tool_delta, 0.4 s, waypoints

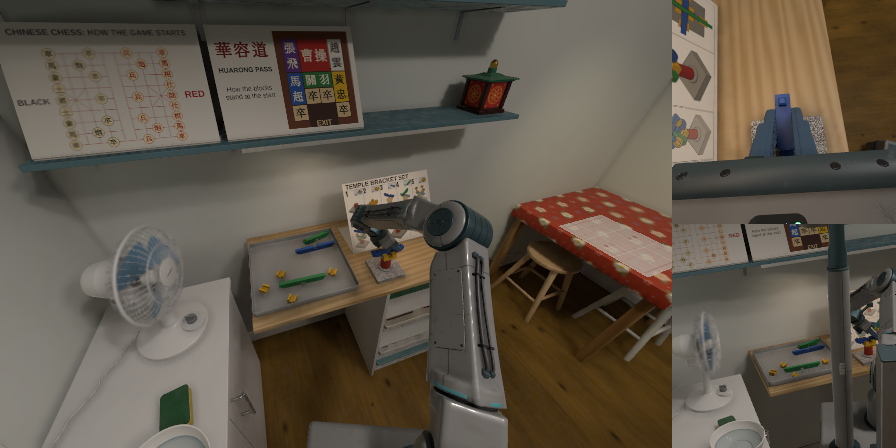R 228 630 690, 63 75 20, 31 0 -95, 15. Base. Camera 745, 0 60 80, 100 0 0

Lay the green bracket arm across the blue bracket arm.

R503500497501501500511
